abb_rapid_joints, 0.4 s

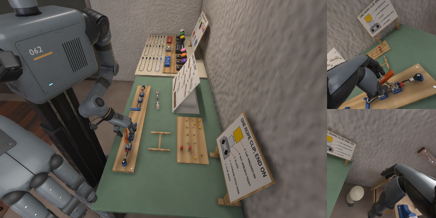R joints 26 51 8 138 55 -115 40, 477 -283 532, 0 0 -100, 100 0 0, 96, tips 17 -13 122, 29 106 123, 6 107 125, -18 107 121. L joints -16 25 -69 119 -43 -95 97, 269 67 135, 0 1 -100, -85 -53 -1, 29, tips 16 -24 124, 26 -70 125, 6 -70 124, -13 -40 66. Torso joints 864. Base. Camera 671 -299 794, -34 65 -68, 88 47 2
T_ROB_R: MoveAbsJ [26.2,50.9,7.5,137.8,55.0,-114.7,40.1], vmax, fine, tool0;
T_ROB_R: g_MoveTo 96.0;
T_ROB_R: Set_thumb [16.8,-12.7,121.9];
T_ROB_R: Set_index [29.1,106.0,123.5];
T_ROB_R: Set_middle [5.6,107.0,124.6];
T_ROB_R: Set_ring [-18.0,106.8,121.1];
T_ROB_L: MoveAbsJ [-16.5,25.1,-69.2,119.1,-43.0,-95.1,96.9], vmax, fine, tool0;
T_ROB_L: g_MoveTo 29.5;
T_ROB_L: Set_thumb [16.2,-23.6,123.6];
T_ROB_L: Set_index [25.6,-69.5,124.7];
T_ROB_L: Set_middle [5.6,-69.7,124.3];
T_ROB_L: Set_ring [-13.1,-39.8,66.5];
Set_torso [864.2];
Set_base [0.0,0.0,0.0];

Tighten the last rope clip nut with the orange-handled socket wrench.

T_ROB_R: MoveAbsJ [26.3,50.9,7.6,137.7,55.0,-114.7,40.1], vmax, fine, tool0;
T_ROB_L: MoveAbsJ [-27.7,17.6,-61.9,117.5,-51.7,-86.7,88.2], vmax, fine, tool0;
T_ROB_L: g_MoveTo 29.2;
T_ROB_L: Set_thumb [16.2,-23.5,123.6];
T_ROB_L: Set_index [25.6,-70.1,124.6];
T_ROB_L: Set_middle [5.6,-69.9,124.4];
T_ROB_L: Set_ring [-13.2,-39.8,65.9];
